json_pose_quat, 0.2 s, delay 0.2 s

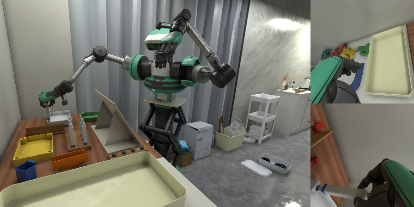R 549 -572 159, -29 -65 -70, 89 -45 5, 5, tips 14 32 124, 16 59 126, 7 45 63, -10 43 56, -22 42 51. L 498 241 461, 1 0 -100, -100 0 -1, 96, tips 15 12 123, 21 -106 124, 4 -106 125, -13 -107 122, -28 -104 102. Base. Camera 1134 553 479, -85 -47 -25, -49 87 4
{"right": {"position": [0.549, -0.572, 0.159], "rotation": [0.220, 0.792, 0.474, -0.316], "gripper": 0.005, "thumb": [0.014, 0.032, 0.124], "index": [0.016, 0.059, 0.126], "middle": [0.007, 0.045, 0.063], "ring": [-0.010, 0.043, 0.056], "little": [-0.022, 0.042, 0.051]}, "left": {"position": [0.498, 0.241, 0.461], "rotation": [0.001, -0.707, 0.707, -0.004], "gripper": 0.096, "thumb": [0.015, 0.012, 0.123], "index": [0.021, -0.106, 0.124], "middle": [0.004, -0.106, 0.125], "ring": [-0.013, -0.107, 0.122], "little": [-0.028, -0.104, 0.102]}, "base": [0.000, 0.000, 0.000]}

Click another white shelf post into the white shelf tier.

{"right": {"position": [0.546, -0.575, 0.165], "rotation": [0.214, 0.792, 0.476, -0.317], "gripper": 0.000, "thumb": [0.019, 0.051, 0.117], "index": [0.019, 0.038, 0.117], "little": [-0.021, 0.042, 0.051]}, "left": {"position": [0.500, 0.239, 0.461], "rotation": [0.001, -0.707, 0.707, -0.003]}}
